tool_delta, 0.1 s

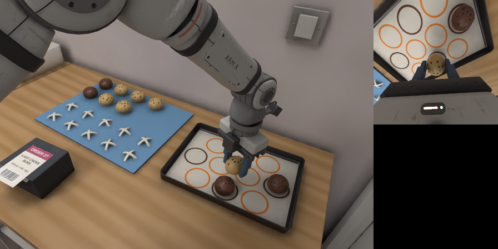R 140 478 435, 0 100 0, 58 0 -81, 46. Base. Camera 558, 2 63 78, 100 -4 0

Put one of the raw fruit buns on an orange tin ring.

R508549509500500501498 B500500500
